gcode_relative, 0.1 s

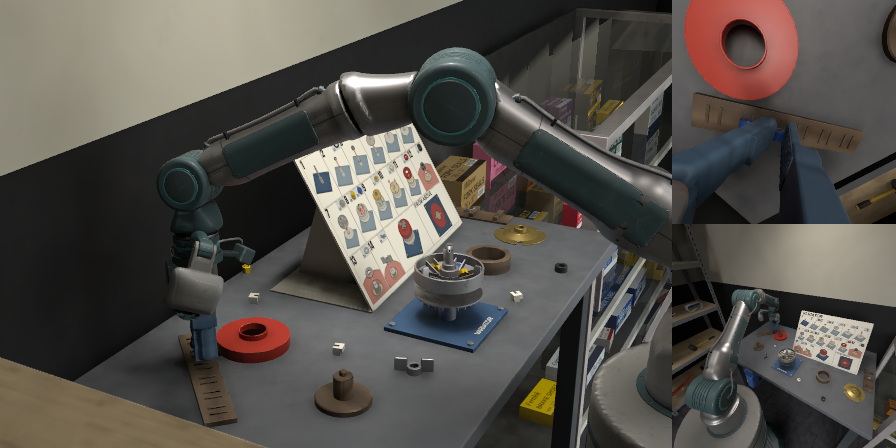R 578 417 38, -12 7 -99, -87 47 14, 11. Base. Camera -420 1112 719, 67 -64 -38, -70 -72 -1

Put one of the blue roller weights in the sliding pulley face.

G91 G1 X-7.3 Y-9.4 Z11.1 A-0.5 B-0.2 C-5.7 S8.7
